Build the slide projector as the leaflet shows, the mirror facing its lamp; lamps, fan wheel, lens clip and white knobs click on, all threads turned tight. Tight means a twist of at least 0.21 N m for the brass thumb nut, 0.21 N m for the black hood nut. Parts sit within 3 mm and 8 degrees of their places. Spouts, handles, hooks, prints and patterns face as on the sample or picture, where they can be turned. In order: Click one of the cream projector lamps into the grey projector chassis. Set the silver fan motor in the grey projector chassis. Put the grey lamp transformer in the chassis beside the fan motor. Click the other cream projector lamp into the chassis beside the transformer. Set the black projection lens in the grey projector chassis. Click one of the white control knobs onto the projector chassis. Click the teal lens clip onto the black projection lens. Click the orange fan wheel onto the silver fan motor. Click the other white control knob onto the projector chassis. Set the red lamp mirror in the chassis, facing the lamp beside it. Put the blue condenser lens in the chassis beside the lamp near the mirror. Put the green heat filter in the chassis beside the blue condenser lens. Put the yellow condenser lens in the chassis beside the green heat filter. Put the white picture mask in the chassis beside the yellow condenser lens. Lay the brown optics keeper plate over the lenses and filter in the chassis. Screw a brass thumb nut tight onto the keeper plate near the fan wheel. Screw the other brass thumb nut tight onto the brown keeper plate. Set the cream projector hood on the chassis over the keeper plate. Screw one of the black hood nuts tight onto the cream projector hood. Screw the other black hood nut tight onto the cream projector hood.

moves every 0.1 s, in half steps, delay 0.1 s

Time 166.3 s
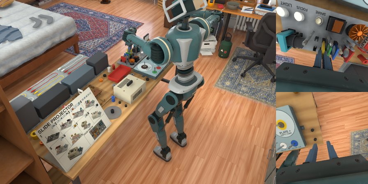C542 R597763753500600500552500585031e660700711 L476780707485598509450500414005e480702632

L500512500
L500512500
L500510500
L500510500
L500512500
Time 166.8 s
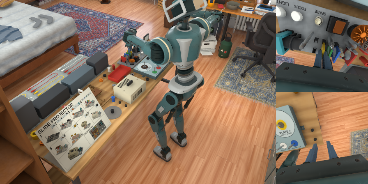C542 R597763753500600500552500585031e660700711 L476783707485598509450500414005e481704632

L500510500
L500506500
hold
hold
L500502500500500500510
hold
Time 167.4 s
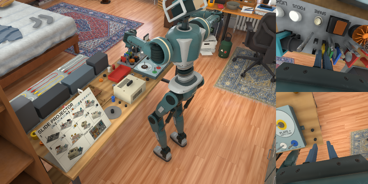C542 R597763753500600500552500585031e660700711 L476784707485598509449500414005e481704632

hold
hold
L498492500
L498466500
L496440493
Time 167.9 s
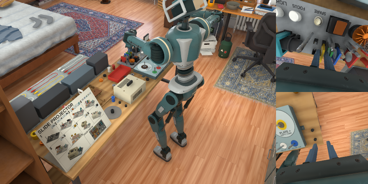C542 R597763753500600500552500585031e660700711 L476783707485598509449500414015e480703632

Re500500498 L484432474e465444473
L464442451500500500509
L447466426
L440488414498500500500
L435498409e441478419
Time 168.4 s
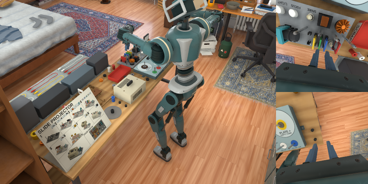C542 R597763753500600500552500585031e660700711 L468770695484598509449500414024e466691617

L435502407e448480416
L433504406e453484411
L433504406e459492410
L435504407e466496410
L435506409e473498414
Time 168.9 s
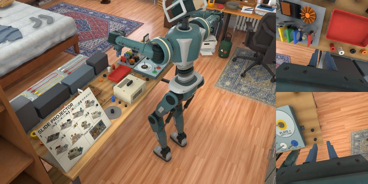C542 R597763753500600500552500586031e660700711 L450770670484598509449499414024e454688593

L435504409e479498413
L435504407e484502410
L435504409e490504411
L435504409e495506415
L435504409
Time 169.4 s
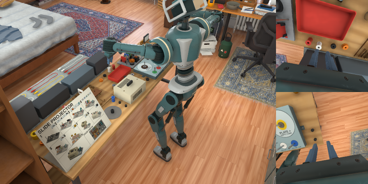C542 R597763753499600500552500585031e660700711 L433771645484598508449499414024e451688570

L435504409500500500500e504524413
L435504409e508524420
L433506406e512514429
L433504408
L433502408
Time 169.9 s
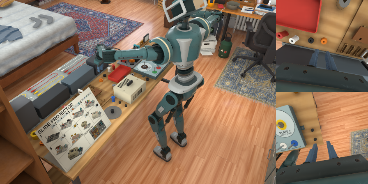C542 R597763753500600500552500586031e660700711 L416773620485598509449500414024e454693549

L435504409
L435506409
L433504408
L435504409
L433508406e508504485
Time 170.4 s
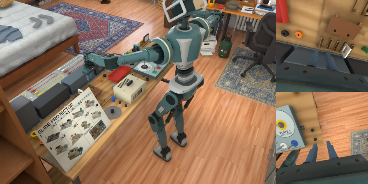C542 R597763753500600500552500585031e660700711 L399774595485598509449500414024e458696538

L439510418e502502499
L453516436
L471518458
L486510480
L495502495
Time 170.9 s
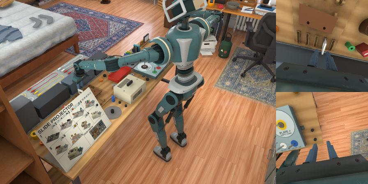C542 R597763753500600500552500585031e660700711 L387777577485598509449500414024e458698539

hold
hold
L501520502500502500500
L502538500
L500544500
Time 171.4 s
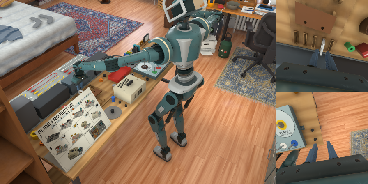C542 R597763753500600500552500585031e660700711 L387781577485598509448500414024e457699540

L500538500
L500522500
L500508500
hold
L500500500500500500476
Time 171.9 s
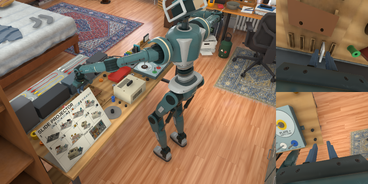C542 R597763753500600500552500585031e660700711 L387786577485598509448500414024e456701542

L500500500
hold
hold
hold
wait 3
L501472502
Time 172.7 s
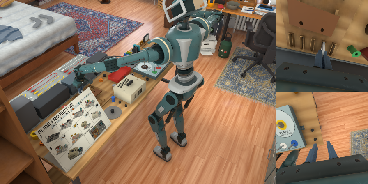C542 R597763753500600500552500585031e660700711 L387786577485598509448500414005e456701542

L504444509
L518432537
L536438566e503476497
L548454587e495476513
L554472597
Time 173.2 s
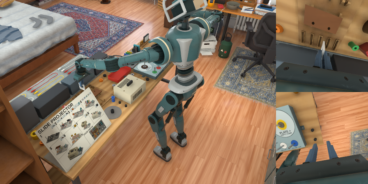C542 R597763753500600500552500585031e659700711 L392773587484598509449499414005e457695539

L555486599
L555492597
L557496598
L557496599
L557496599e486486562
